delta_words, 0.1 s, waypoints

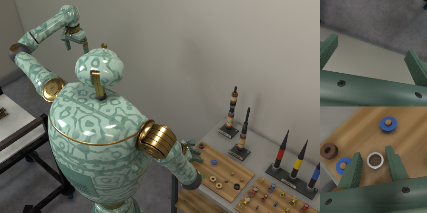R 182 1497 1178, 74 65 17, 23 -1 -97, 38. L -425 1058 1504, 0 100 0, -84 0 54, 110. Base. Camera 1536, -1 69 72, 100 1 0

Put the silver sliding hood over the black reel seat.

R left 1 down 9 near 1 cw 1 L up 1 B500500501
